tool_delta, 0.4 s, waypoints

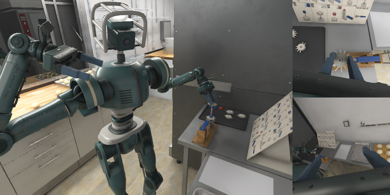R -171 124 510, 93 37 -5, -9 8 -99, 110. L 399 486 969, 38 82 -43, -75 0 -66, 34. Base. Camera 677, -2 41 91, 100 5 0

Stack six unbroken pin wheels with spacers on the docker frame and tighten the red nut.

R500500500 L497500505500500500466 B500500500
